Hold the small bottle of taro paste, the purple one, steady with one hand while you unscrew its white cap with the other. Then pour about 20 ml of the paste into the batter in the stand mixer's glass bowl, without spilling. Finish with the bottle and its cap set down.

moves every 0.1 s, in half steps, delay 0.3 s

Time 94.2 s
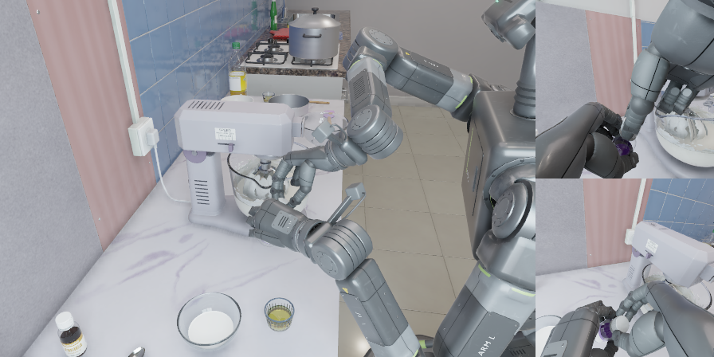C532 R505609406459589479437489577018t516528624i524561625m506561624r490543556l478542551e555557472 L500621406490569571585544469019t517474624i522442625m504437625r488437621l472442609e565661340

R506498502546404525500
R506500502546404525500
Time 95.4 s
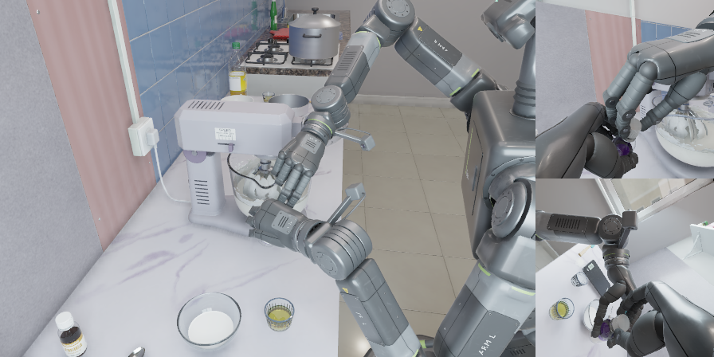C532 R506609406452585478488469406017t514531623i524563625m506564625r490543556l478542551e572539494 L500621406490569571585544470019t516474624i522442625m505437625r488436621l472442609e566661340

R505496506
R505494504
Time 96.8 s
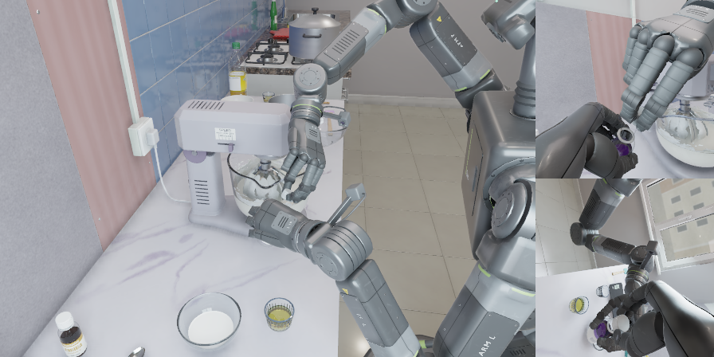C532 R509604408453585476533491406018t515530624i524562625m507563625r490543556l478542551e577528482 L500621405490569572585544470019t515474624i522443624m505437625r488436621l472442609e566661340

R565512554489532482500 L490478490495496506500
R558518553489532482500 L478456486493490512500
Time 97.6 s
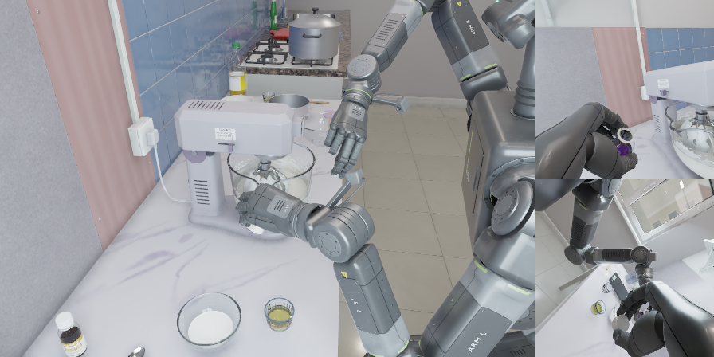C532 R536604429463591480489474404018t515530624i524562625m507563625r490543556l478542551e600524507 L493611404474571565581552475019t516474624i521443625m505437625r488436621l472442609e556657340

R523522552494534485500 L485494596487478528500e489500574
R519520552494534488500 L490496593487478528500e481490548
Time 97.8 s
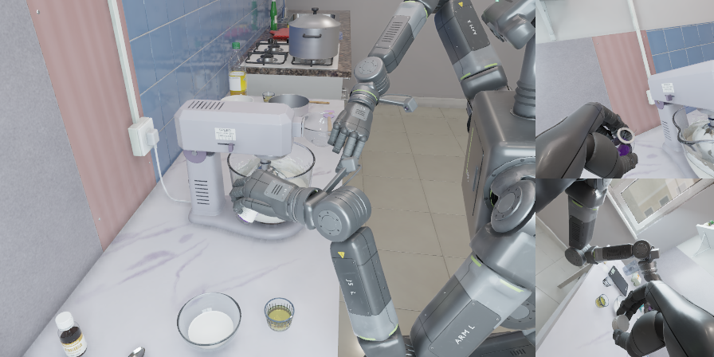C532 R539607434465592482476472407018t515530624i524562625m507563625r490543556l478542551e605526512 L489608409464572559578558477019t516474624i521443625m505437625r488436621l472442609e552655345

R512516544494528491500 L496496575488482523500e478484526
R509512534497522490500e523524532 L500494553491486518500e476482515
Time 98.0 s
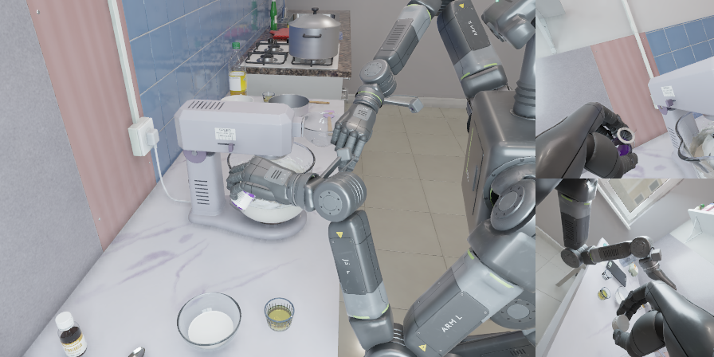C532 R543610441469594483461471413018t515530624i524562625m507563625r490543556l478542551e611529519 L486606420450570551573566480019t516474624i521443625m505437625r488436621l472442609e549655357

R510512527497520490500e520528530 L500494540494488515500e479484514
R510516533498524489500e524542541 L500494533495490514500e481486516
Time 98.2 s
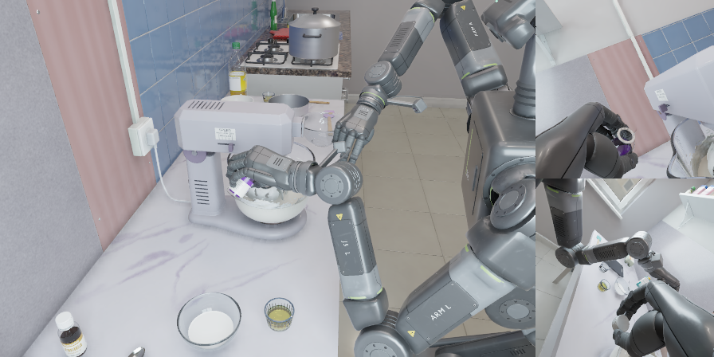C532 R544612446471594484452471417018t515530624i524562625m507563625r490543556l478542551e613530521 L485607427443568545569570482019t516474624i521443625m505437625r488436621l472442609e548655359

R509518544497530488500e532558551 L503490530493490512500e482486517
R506518552497532488500e533564550 L506492522492492514500e486488509
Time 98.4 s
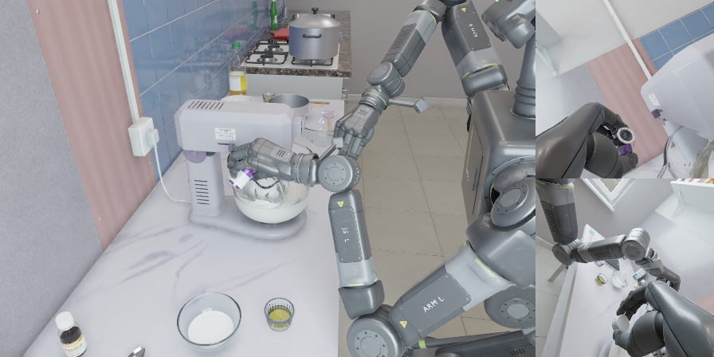C532 R545613450472595485444471422018t515530624i524562625m507563625r490543556l478542551e616534526 L484606434435565539564575483019t516474624i521443625m505437625r488436621l472442609e545652361

R504518555497534488500e535564546 L504496511487496518500
R499516554497536488500e531560538 L503502500484498518500
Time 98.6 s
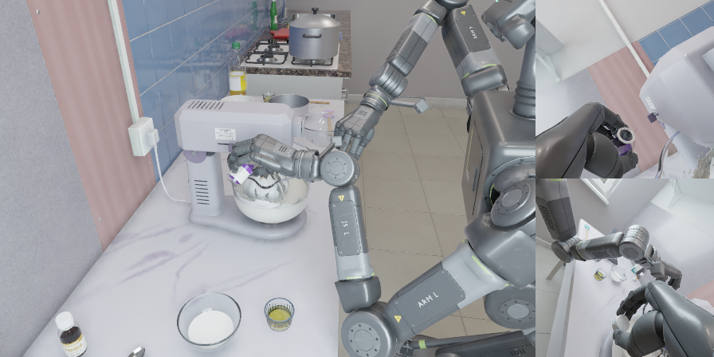C532 R546615453474596486438472427018t515530624i524562625m507563625r490543556l478542551e617537528 L484605437431563536562577484019t516474624i521443625m505437625r488436621l472442609e544651362

R496516552500536487500e525558534 L499504494481500518500t501466487i499512495
R494514548498532489500e521550526 L501504496482500517500
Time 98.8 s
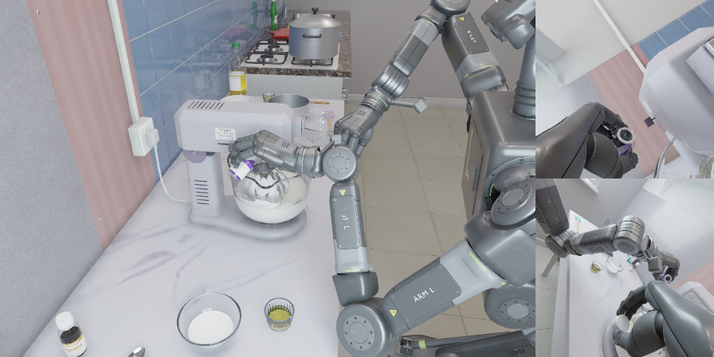C532 R546618460478597487427475437018t515530624i524562625m507563625r490543556l478542551e623547536 L484605440426560531558580483019t516474624i521443625m505437625r488436621l472442609e542650363

R496512539499526492500e516542519 L500504497484500518500
R497508528499518494500e509532512 L501504498483500520500
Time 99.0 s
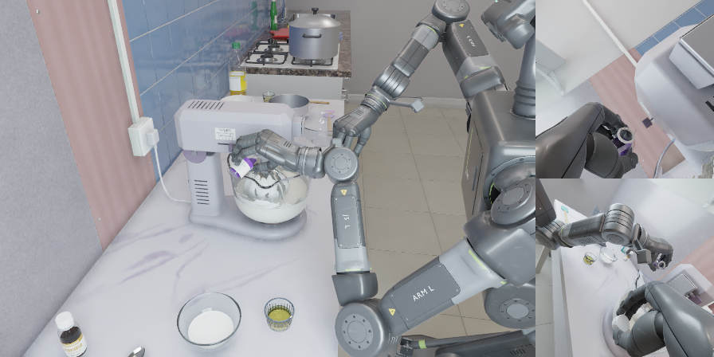C532 R546619464480597488420477444018t515530624i524562625m507563625r490543556l478542551e624550538 L484605440423558528554582479019t516474624i521443625m505437625r488436621l472442609e542650362

L501506498481500518500
L502504497486500515500t503463485i498518493m499512497r499503500l500502500
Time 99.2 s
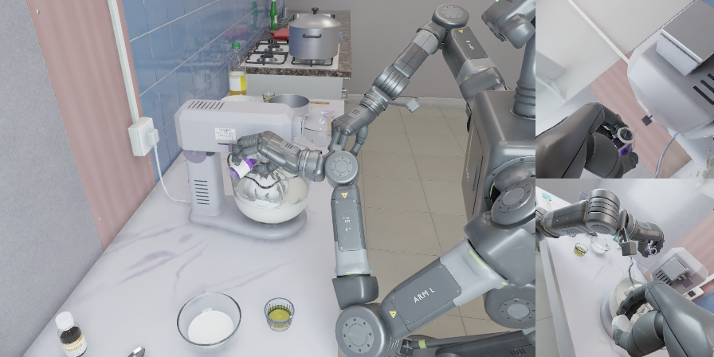C532 R546621469483598490413480454018t515530624i524562625m507563625r490543556l478542551e626555540 L484605439420555524549583474019t517474624i522443625m505437625r489436621l472442609e541649360

R500496497503500500500
L501498496498500503500
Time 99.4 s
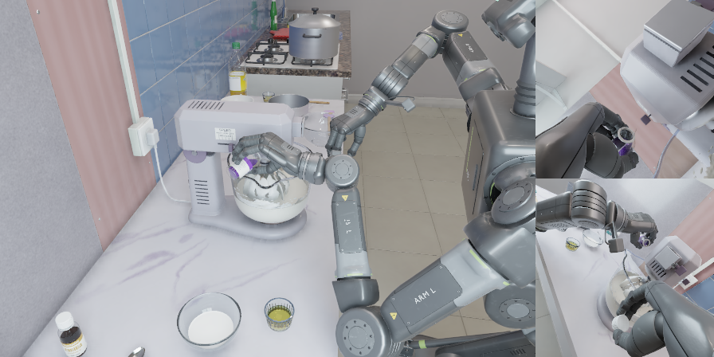C532 R546622473485598490409482461018t515530624i524562625m507563625r490543556l478542551e628559542 L484606440415549520542585467019t517474624i522443625m505437625r489436621l472442609e541649357

L500498497t502463485i499520492m501513495r501505499l501502500
hold
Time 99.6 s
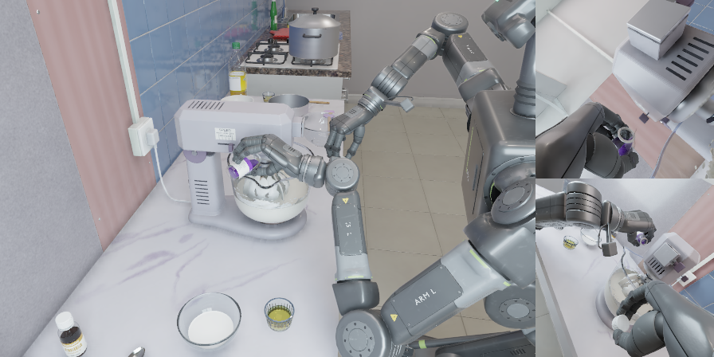C532 R545622473485598490409482462018t515530624i524562625m507563625r490543556l478542551e628559542 L484606439413547518538585464019t517474624i521443625m505437625r488436621l472442609e541649356

L501498498
hold
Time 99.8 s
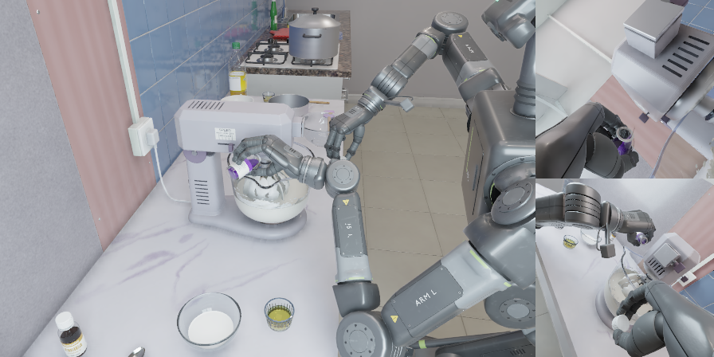C532 R545622473485598491409483461018t515530624i524562625m507563625r490543556l478542551e627559542 L484606439413546517537585463019t518473624i520442625m504436626r487436622l472444609e541649356

R501498496
R502498494 L501498496
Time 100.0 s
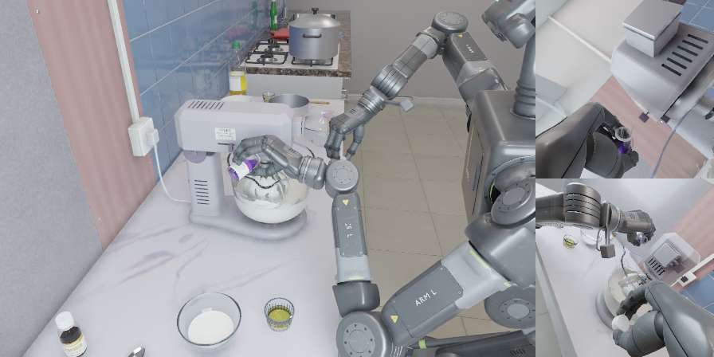C532 R545622473485598491409483461018t515530624i524562625m507563625r490543556l478542551e627559542 L484606439413546517537585463017t518472624i516441625m504438626r488438621l473445609e541649356

hold
R501498496 L501498496t501463484i504522492m500512495r500504499l500501500
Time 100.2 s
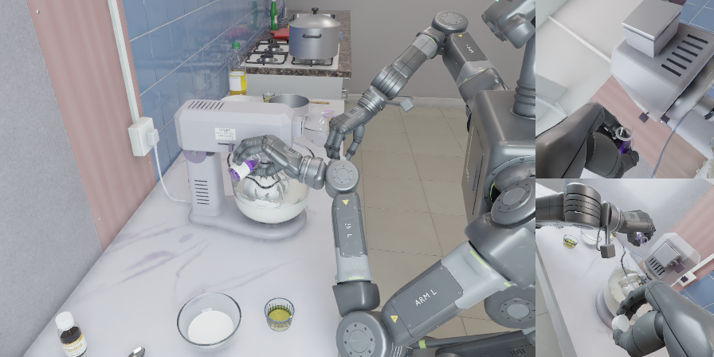C532 R545622473485598491409483461018t515530624i524562625m507563625r490543556l478542551e627559542 L484606439413546517537585463017t518472624i516441625m504439626r488438621l473445609e541649356

hold
hold
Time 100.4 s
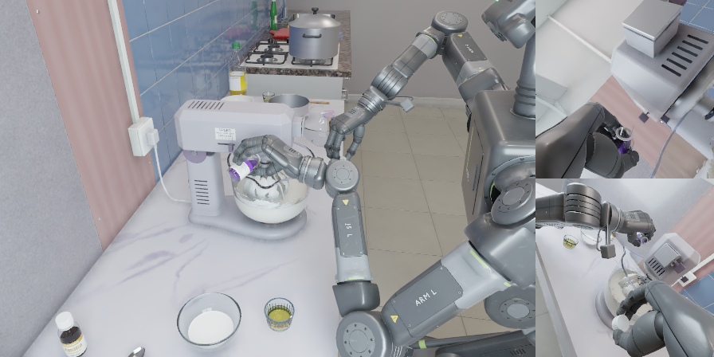C532 R545622473485598491409483461018t515530624i524562625m507563625r490543556l478542551e627559542 L484606439413546517537585463017t518472624i516441625m504439626r488438621l473445609e541649356

hold
hold
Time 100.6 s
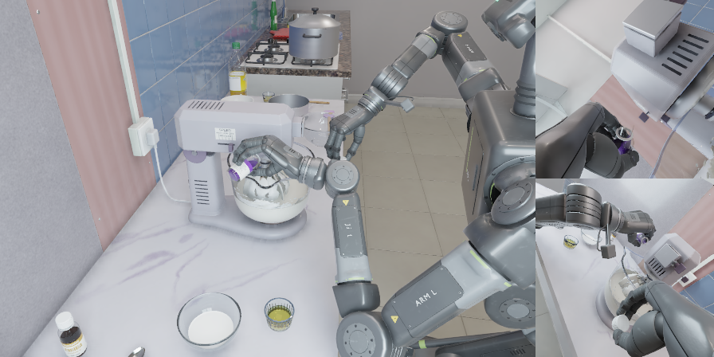C532 R545622473485598491409483461018t515530624i524562625m507563625r490543556l478542551e627559542 L484606439413546518537585463017t518473624i516441625m504439626r488438621l473445609e541649355

hold
hold
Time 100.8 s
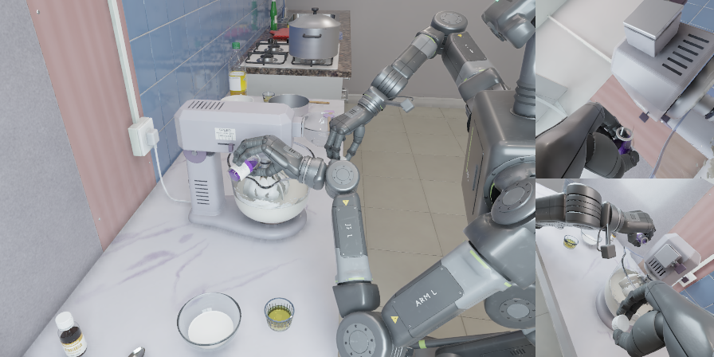C532 R545622473485598491409483461018t515530624i524562625m507563625r490543556l478542551e627558542 L484606439413546518537585463017t519473624i516442625m503439626r488439621l473446609e541649355

hold
hold
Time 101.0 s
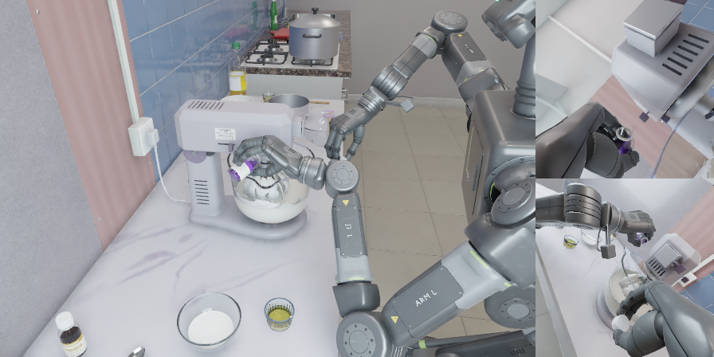C532 R545622473485598491409483461018t515530624i524562625m507563625r490543556l478542551e627558542 L484606439413546518537585463017t519473624i516442625m503439626r488439621l473446609e541649355

hold
L500496500494504505500
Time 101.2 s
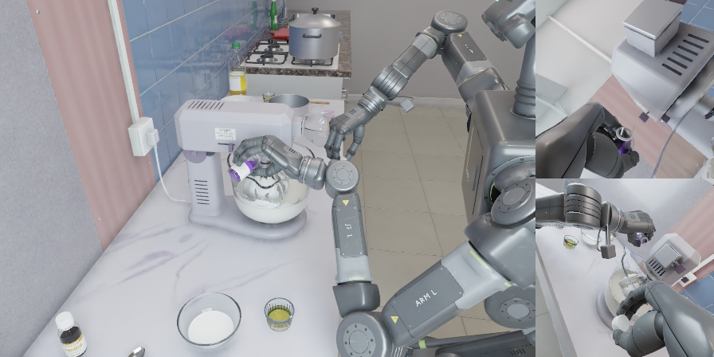C532 R545622473485598491409483461018t515530624i524562625m507563625r490543556l478542551e627558542 L484606439413546517537585463017t519473624i516442625m503439626r488439621l473446609e541649355

L499496504484508511500
L499498502481506516500
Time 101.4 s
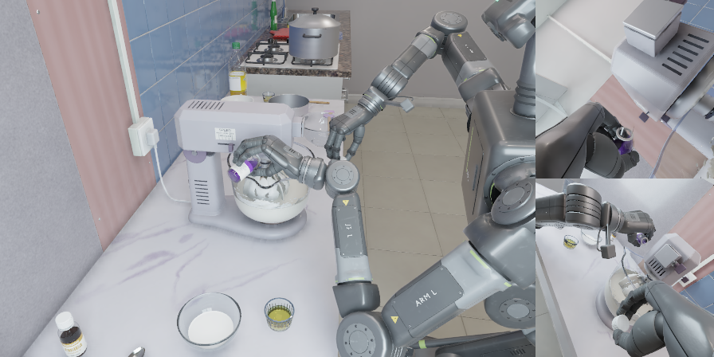C532 R545622473485598491409483461018t515530624i524562625m507563625r490543556l478542551e627559542 L484607439413546517537585463017t519473624i516442625m503439626r488439621l473446609e541649355

L500498500482502517500
Rt504523492i499488496m498487494 L503498500485500516500
